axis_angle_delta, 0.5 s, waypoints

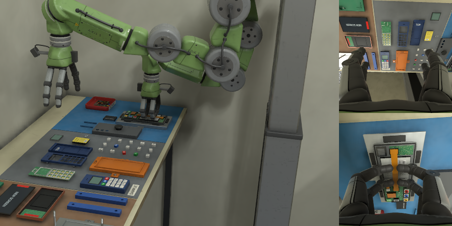R 376 -162 884, 0 0 -100, 2 100 0, 5, tips 18 -11 130, 18 10 130, -18 10 130, -18 -11 130. L 542 284 1110, 0 0 -100, 0 -100 0, 126, tips 18 74 147, 18 -74 147, -18 -74 147, -18 74 147. Base. Camera -27 1606 1616, 17 -92 -37, -98 -20 4

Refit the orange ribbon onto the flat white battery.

right position: 0.0 0.0 -0.1; rotation: -0.32 0.89 -0.33 0.1; gripper: 0.9; thumb: 0.0 -0.3 0.0; index: 0.0 0.3 0.0; middle: 0.0 0.3 0.0; ring: 0.0 -0.3 0.0
left position: 0.0 0.0 0.0
base: 0.0 0.0 0.0
